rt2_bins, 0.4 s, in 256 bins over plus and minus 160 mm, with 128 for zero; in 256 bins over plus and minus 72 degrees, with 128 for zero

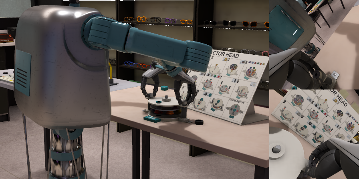R 459 -156 946, -1 0 -100, 99 -11 -1, 18, tips 16 31 124, 24 64 125, 6 63 125. L 418 31 945, -1 -2 -100, 100 -3 -1, 19, tips 15 -29 125, 24 -63 126, 6 -63 125. Base. Camera -569 -1442 1340, 51 83 -21, 85 -52 0

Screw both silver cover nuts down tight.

0 128 128 128 128 128 119 199 129 118 131 129 134 129 128 135 130 128 128 128 128 128 119 196 128 134 129 128 125 128 128 124 129 128 128 128
